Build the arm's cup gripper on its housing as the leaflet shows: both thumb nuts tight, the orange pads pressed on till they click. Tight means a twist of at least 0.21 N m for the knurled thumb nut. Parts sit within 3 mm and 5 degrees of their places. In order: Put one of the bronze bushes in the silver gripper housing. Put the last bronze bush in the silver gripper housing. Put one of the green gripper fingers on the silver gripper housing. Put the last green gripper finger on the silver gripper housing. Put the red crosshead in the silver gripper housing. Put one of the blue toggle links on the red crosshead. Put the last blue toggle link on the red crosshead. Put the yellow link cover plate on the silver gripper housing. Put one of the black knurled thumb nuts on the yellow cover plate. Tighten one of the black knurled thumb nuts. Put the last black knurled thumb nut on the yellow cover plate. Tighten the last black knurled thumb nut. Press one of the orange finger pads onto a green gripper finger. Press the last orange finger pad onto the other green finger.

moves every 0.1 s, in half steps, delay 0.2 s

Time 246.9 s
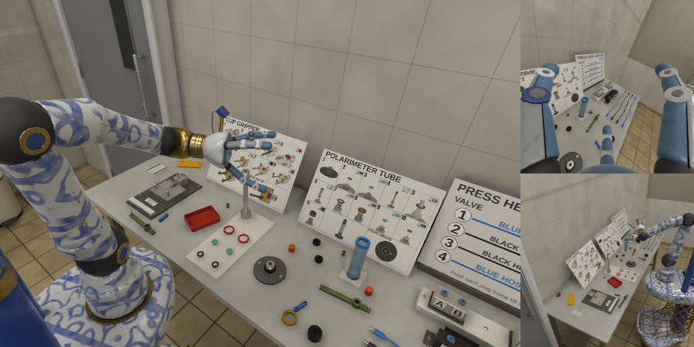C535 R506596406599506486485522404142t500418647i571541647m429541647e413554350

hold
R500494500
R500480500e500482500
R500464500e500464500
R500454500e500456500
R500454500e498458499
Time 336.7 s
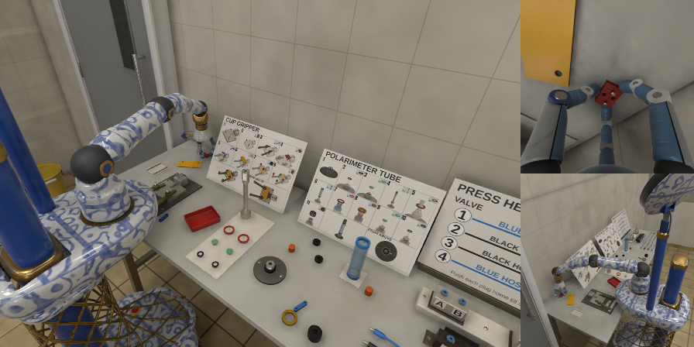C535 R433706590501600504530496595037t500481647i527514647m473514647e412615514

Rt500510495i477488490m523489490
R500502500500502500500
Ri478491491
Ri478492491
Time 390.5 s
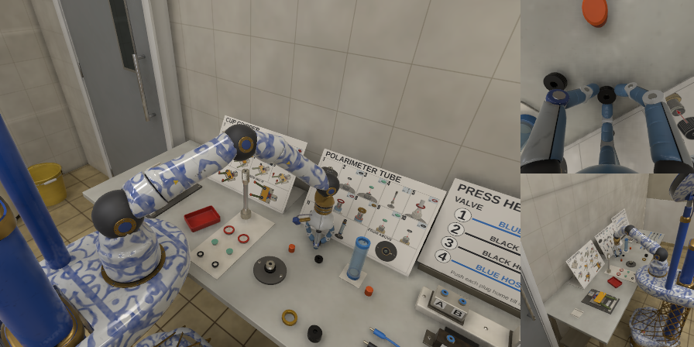C535 R556706442500600500530500596025t500479646i517510646m483510646e489600427

Rt500508496i490494495m510495495
Rt500514493i483490490m517490490
Rt500515493i482489489m518490489
R498494499m517490490
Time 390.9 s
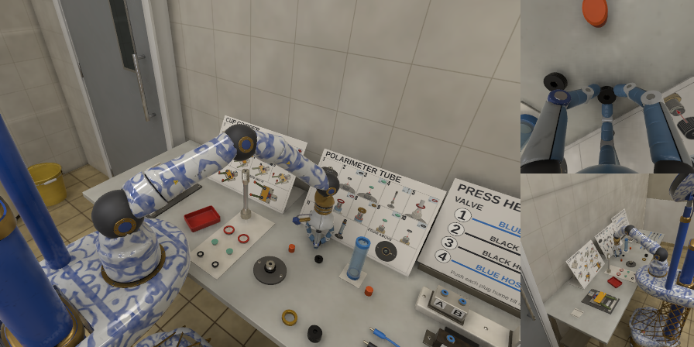C535 R556706442500600500530500596022t500481646i516510646m484510646e489600427

R496486501501498498500
R485468501503488491500i483490491
R468450501506478483500
R446432502507466475500
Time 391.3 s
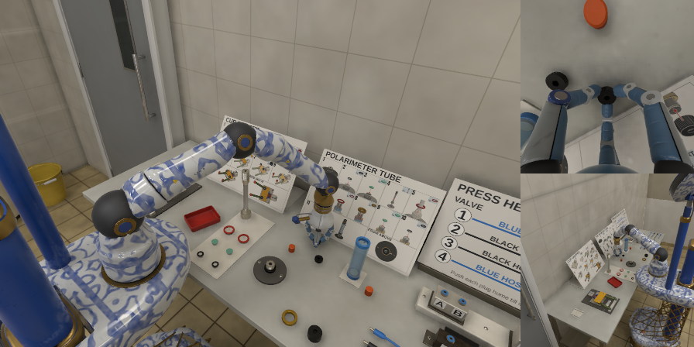C535 R555703442503600501526498597022t500481646i516509646m484509645e487595427

R427422504508456467500
R411418505505448468500
R405418505501444473500
R404422507496444482500
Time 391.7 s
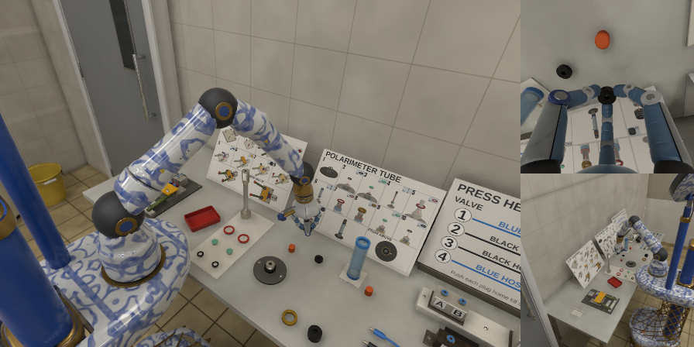C535 R541687443524596511494490599022t500481646i516509646m484509645e472568420

R406424509491446488500
R402428512487444495500
R402432514486444497500
R399440517485442499500
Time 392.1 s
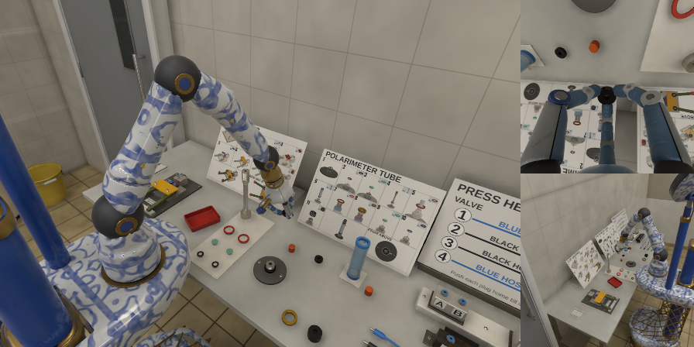C535 R523672445530594518458496591022t500481646i516509646m484509645e458554412

R395448522485440499500
R392458530486436497500
R390468535488434498500
R390482542489434496500
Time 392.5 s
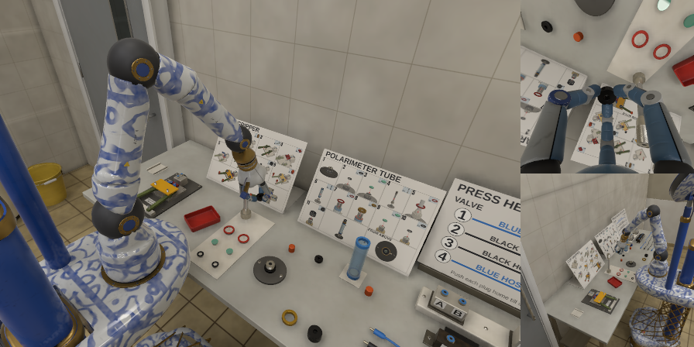C535 R498658450525595521419508559022t500481646i516509646m484509645e437543400

R390496546489432496500
R391508551489428494500
R394516554491426495500
R395524556494426494500
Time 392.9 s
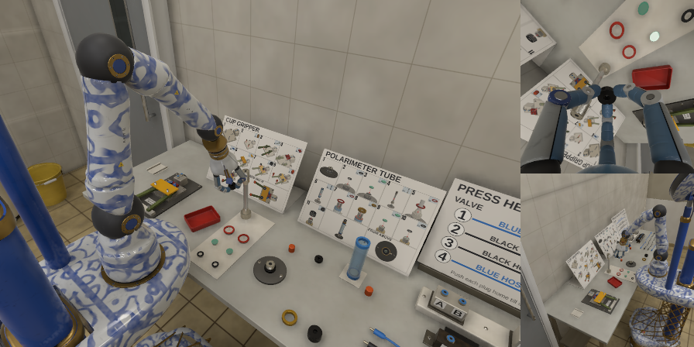C535 R477656458519595523403515518022t500481646i516509646m484509645e430541396

R398532562496428492500
R400534562496430492500
R400534562496430492500e500514555
R399534564498434493500
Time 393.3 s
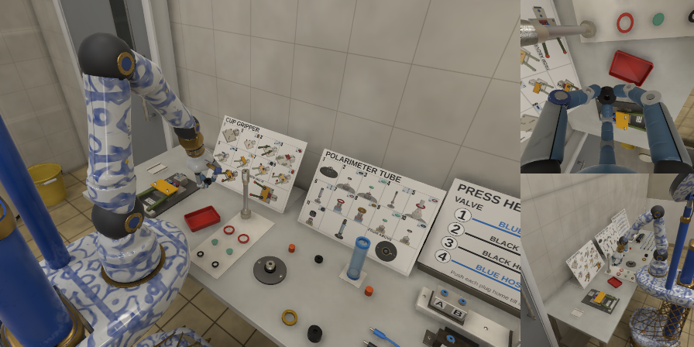C535 R454662471512595528409522464022t500481646i516509646m484509645e429542400

R400536567501436492500
R403536565501438492500
R405536566501440492500
R403536570496444492500
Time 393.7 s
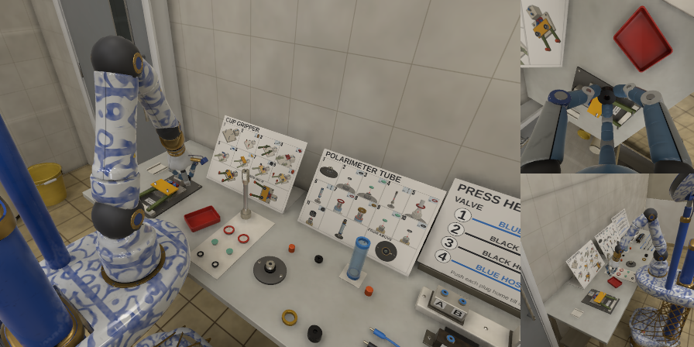C535 R433669484505595530439527426022t500481646i516509646m484509645e428545412

R405536571492446493500
R405538572483448494500
R409540572475450493500e489572598
R417542566471454492500
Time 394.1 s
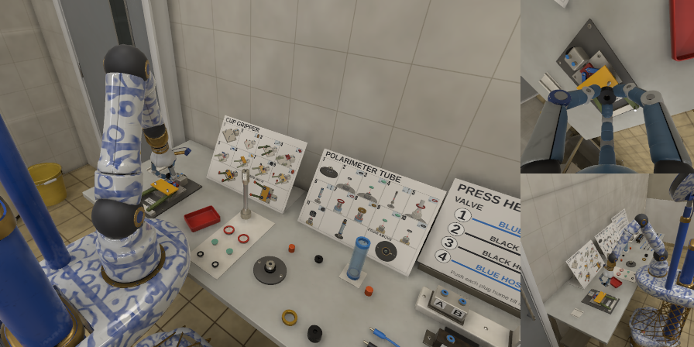C535 R409677501498597524481523405022t500481646i516509646m484509645e426556433

R430542554471460492500
R453536537479472495500
R471528522488484498500
R486516510494492500500
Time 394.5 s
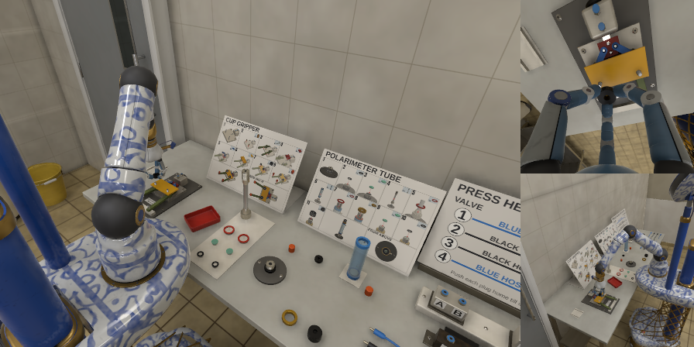C535 R395685511499600504509504400022t500481646i516509646m484509645e423570449

hold
R502502501502500501500
Ri483489490m516490492
hold
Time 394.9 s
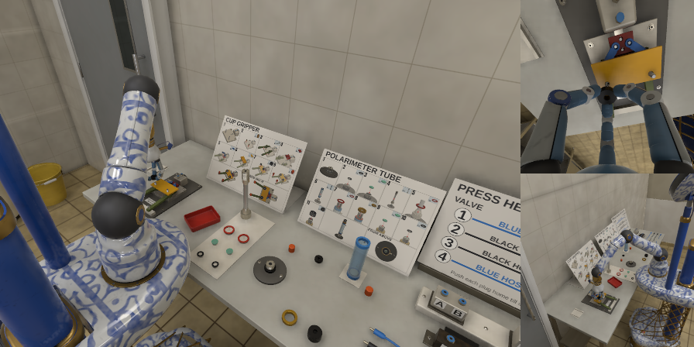C535 R393688513500600499514499401022t500481646i516509646m484509645e421577454

hold
hold
R500502500
R500504500
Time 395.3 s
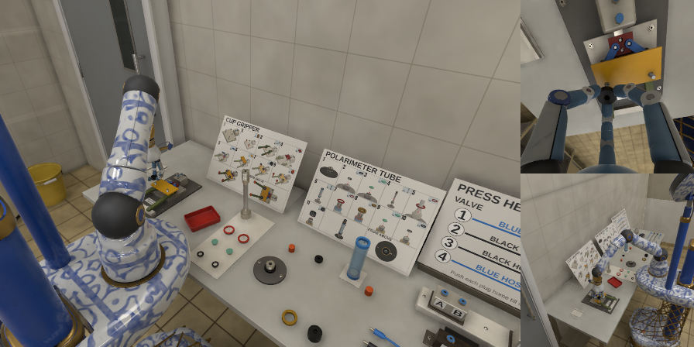C535 R393688513500600500514500401022t500481646i516509646m484509646e421577454

R500510500
R501514498
R501516498
R500516500501500498500
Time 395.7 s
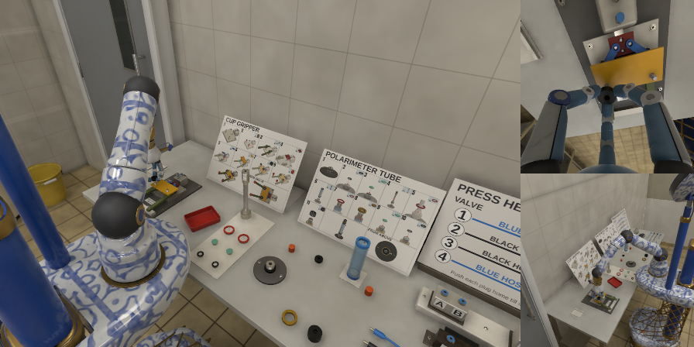C535 R393690513500600500514500401022t500481646i516509646m484509646e421578454

R500514500
R500512500
R500508500m517490490
R500504500
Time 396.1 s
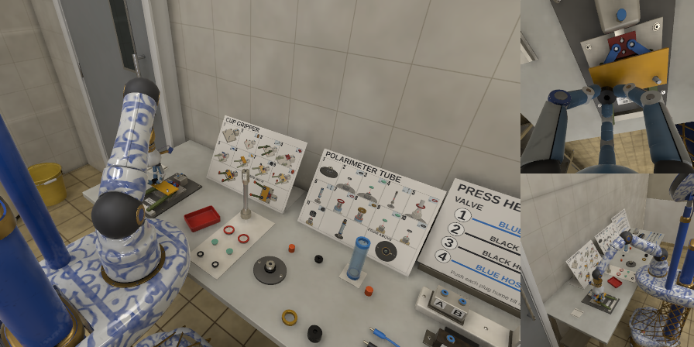C535 R393693513501600500514500401022t500481646i516509646m484509646e420579456

hold
hold
R500502500502524501500
R500502500502554501500
R502502501500584500500
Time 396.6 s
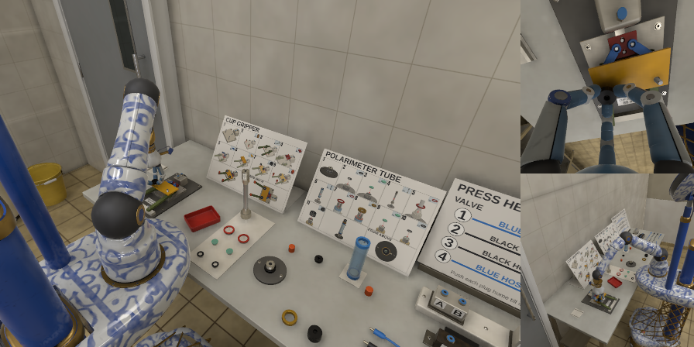C535 R393694513501600501514501401021t500481646i516509646m484509646e420580456

R502502501500606500500
R502502501500616500500e460494492
R502502501500620500500
R502502501500620500500
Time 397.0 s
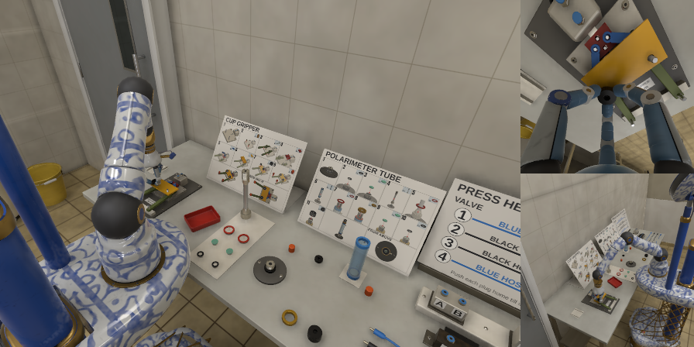C535 R393694513500600501459501409021t500481646i516509646m484510646e416579455

R502502501500620500500
R502502501500620500500
R504500501500620500500e458500492
R504500499500618500500
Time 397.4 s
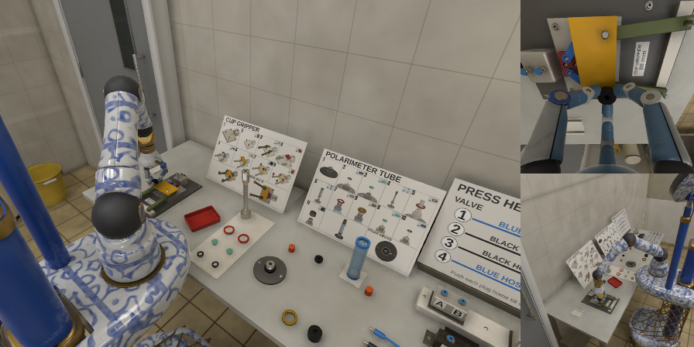C535 R392694513500600501404500474021t500481646i516509646m484510646e408578453

R503502499502618501500
R503500499502620501500
R502500501500620500500
R504500501500620500500i482490490m515488491
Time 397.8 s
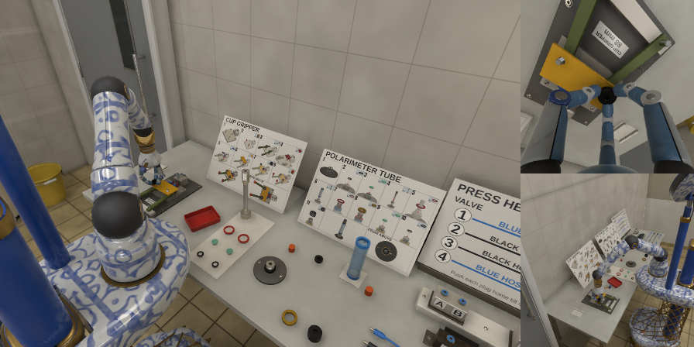C535 R392694513500600501418499557021t500481646i516509646m485510646e400578451

R503500499500618500500e459512490
R503500499500618500500
R502500501502618501500
R502500501502618501500
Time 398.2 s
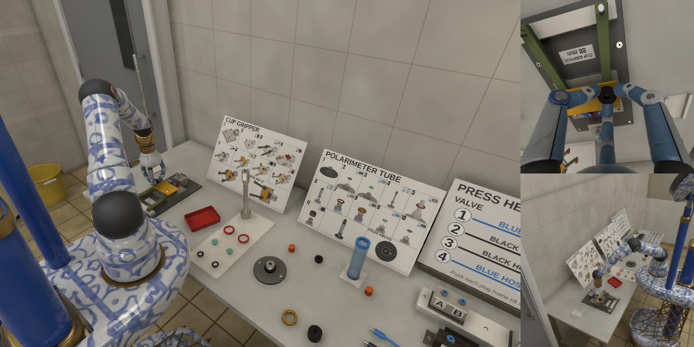C535 R393694513500600501503499600021t500481646i517509646m485509646e390580449

R502500501500618500500
R502500501500618500500i481491489e461520490
R502500501502618501500
R502498501502618501500
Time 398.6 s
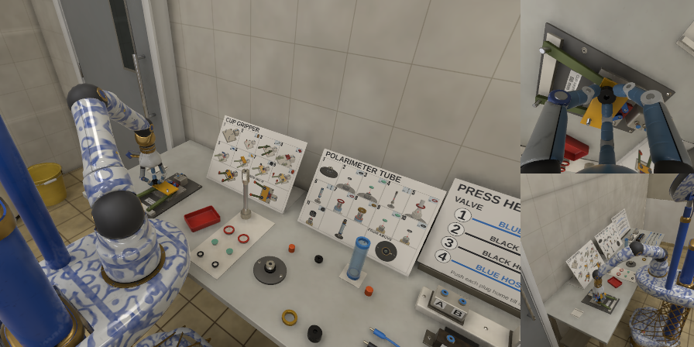C535 R393694513500600501572500570022t500480646i516509646m484509646e385583448

R502498501502618501500
R502498501500618500500i483491491m517491491
R502498501500618500500e467526492
R501498503502618501500
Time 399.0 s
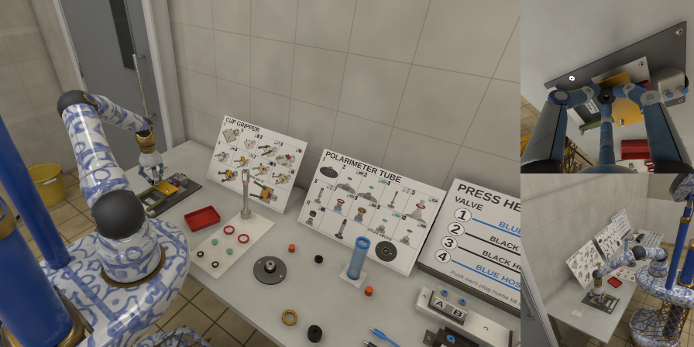C535 R393694513500600501598500478022t500480646i515509645m483508646e377588446

R501498503503618499500
R501498503502618501500i484489490m518490490
R501498503502614501500e477526494
R502498501500598500500
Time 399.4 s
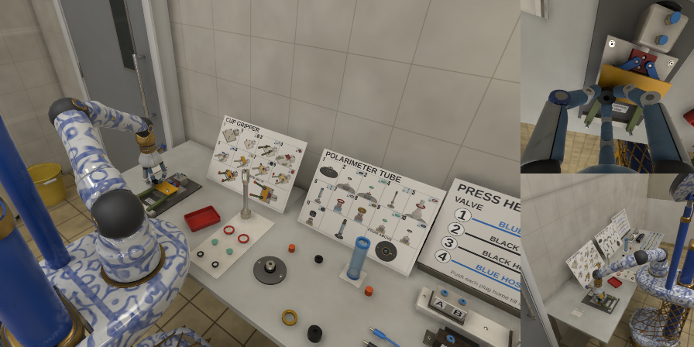C535 R393694513500600501555501416022t500481646i514510646m483509646e372592445

R501498503500576500500
R501498503500542500500
hold
R503498503500502500500
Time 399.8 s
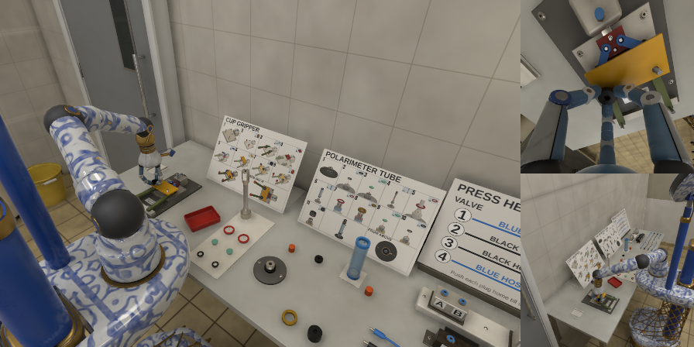C535 R393694513500600500485500401022t500482646i515510646m483510646e368596444

hold
hold
Rt500506497i491494495m510494495
R502498501501494498500t500499500i500499500m501500500
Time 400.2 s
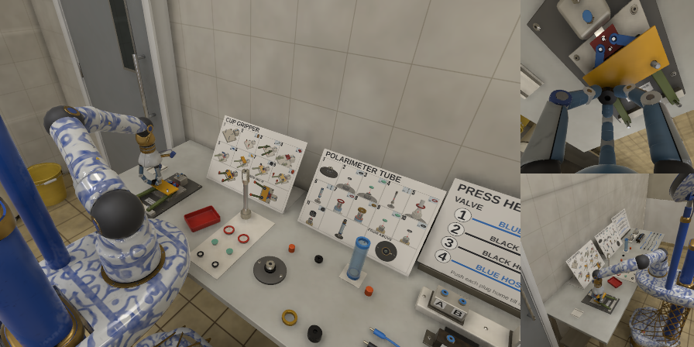C535 R393694513500600500478500402022t500482646i515510646m483510646e368596444

R502498501501486498500i501500500m499500500
R502498501500472500500t500498500i501500500m499500500
R502500501500438500500t500498500i502500500m499501500
R502500501500404500500t500497500i502501500m499501500e513484505
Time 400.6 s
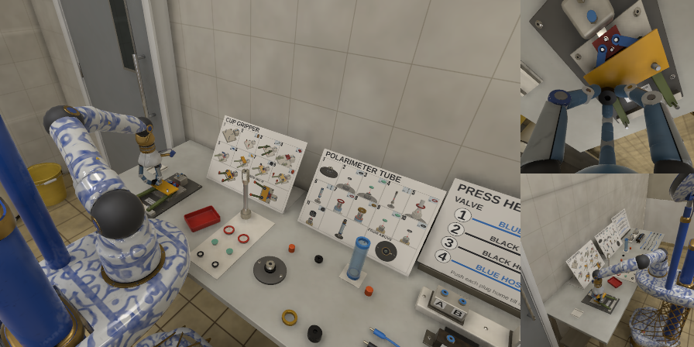C535 R393694513501600501485501401025t500480646i517512646m481511647e368596444

R501500498498388499500t500495500i506502499m497503499
R500498500501384498500i505502500m497503499
R500498500500384500500
R500500500498386499500t500498501m499500500
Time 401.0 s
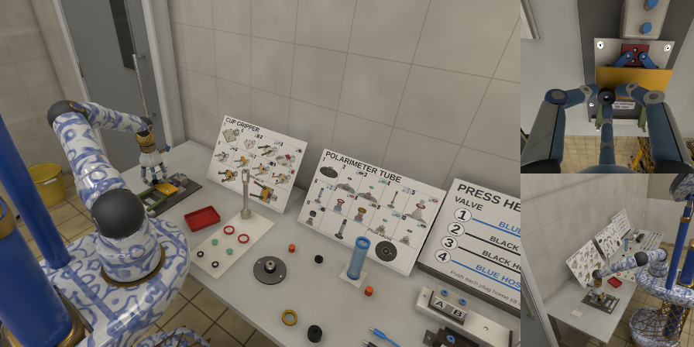C535 R393694513500600501552500415032t500476646i520513646m479512647e371593445

R500500500498384499500e523482506
R498498499500384500500
R501500498500386500500
R501500498498386499500
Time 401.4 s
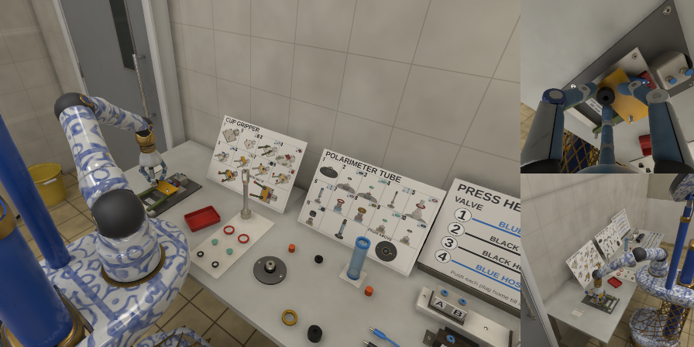C535 R393694513500600501599500485037t500474647i522514646m477513646e376588446

R500498500498384499500
R500498500500384500500e528486506
R500498500500386500500
R500500500498386499500
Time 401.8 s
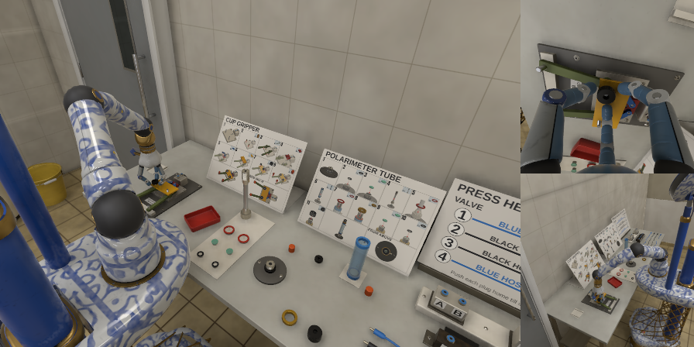C535 R393694513500600501576499565037t500474647i522514646m477513646e383583448

R500500500498384499500
R500500500500384500500
R498500499500386500500
R498498499498386499500
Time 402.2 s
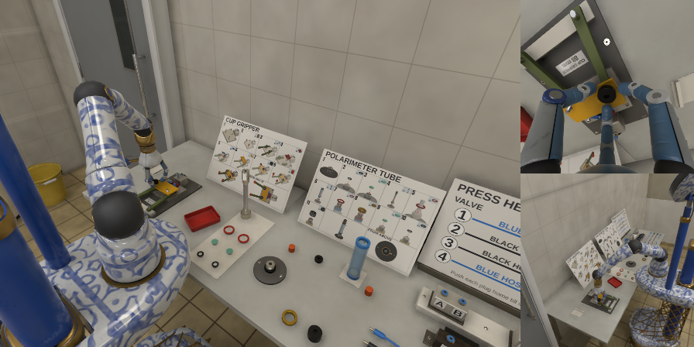C535 R393694513500600501500499600037t500474647i522514646m477513646e390580449

R501500498498386499500e529494508
R500500500498386499500
R500500500500384500500
R500498500500384500500
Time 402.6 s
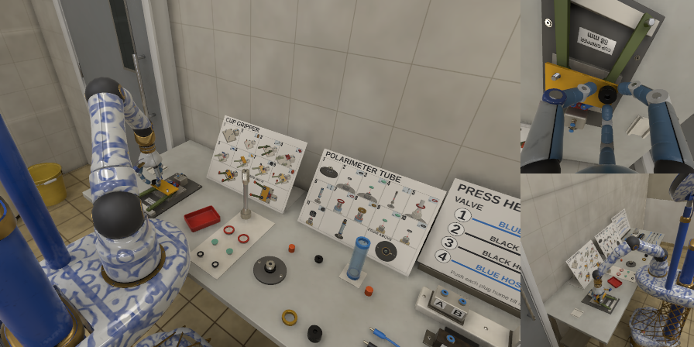C535 R393694513500600501425500566037t500474647i522514646m477513646e397578451

R500498500500386500500
R498500499498386499500
R500500500498384499500e530502506
R500500500500386500500
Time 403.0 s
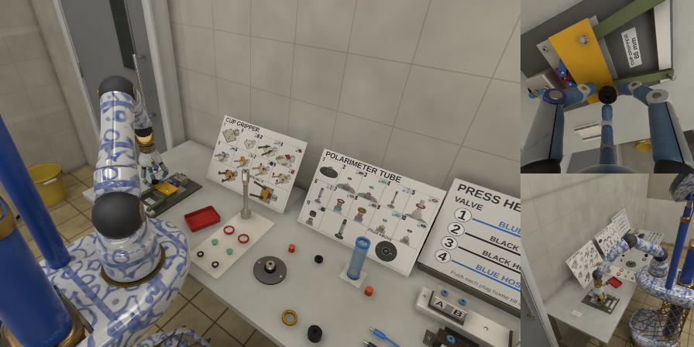C535 R393694513500600501401500486037t500474647i522514646m477513646e405578453

R499498497500386500500
R501498498500386500500
R500500500500384500500
R500500500500388500500
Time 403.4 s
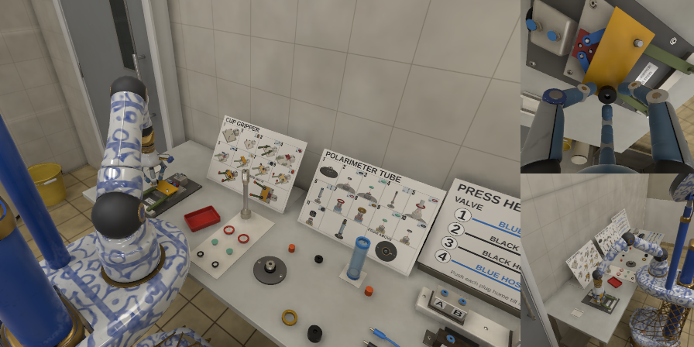C535 R392693513500600501455501410037t500474647i522514646m477513646e415578455

R500500500500404500500
R500500500500426500500
R500500500500458500500e524508504
hold
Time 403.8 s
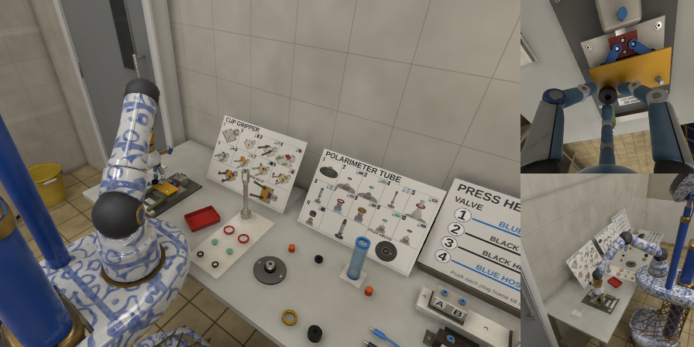C535 R392694513501600501520501402037t500474647i522514646m477513646e420580456

hold
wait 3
Rt500505500i496497500m504498500
R501500498500502500500m508495500
Rt500505500m504498500e511506504
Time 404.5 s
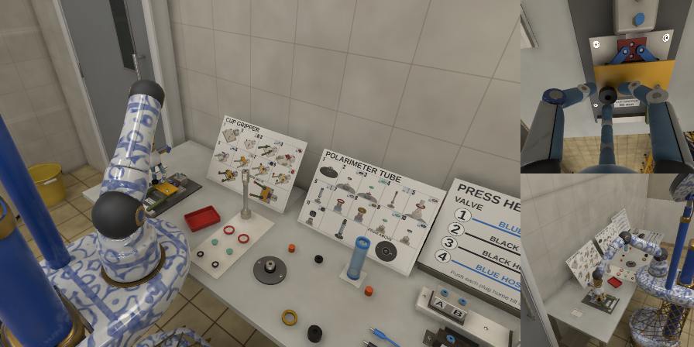C535 R393694513500600501531501405037t500474647i522514646m477513646e423581456

R498498499500504500500t500505500i496498500m504498500
R500498500500506500500t500505500i496498500m503498500
R500500500500512500500t500501500i499500500m501500500
R500500500499530502500t500504498i494496497m506497497
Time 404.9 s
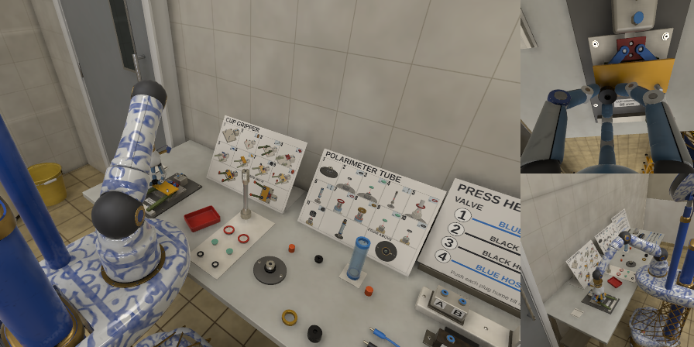C535 R392694513501600501529501404026t500479647i519511647m482510646e425581457

R500500500499554502500t500508495i489494494m511494494
R500500500500582500500t500511495i486493493m512492493
R500500500500606500500t500511495i486493493m512492493
R501498498500618500500t500512495i484492492m514491493
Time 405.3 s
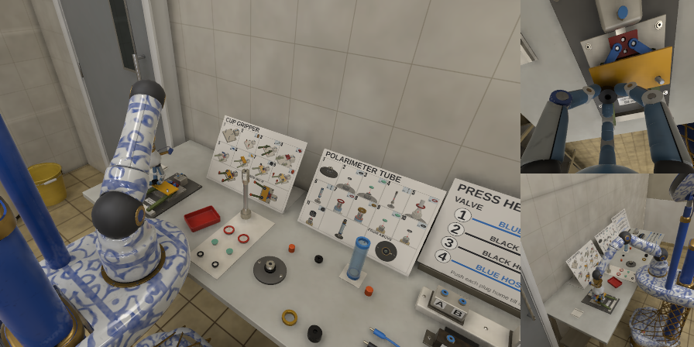C535 R392694513500600501507501400023t500481646i518510646m484510646e423581456

R501498498500620500500t500513494i482491491m515490492
R501498498500620500500t500514493i482491490m516490490
R501498498500620500500
R501498498500620500500i483491491m517491490
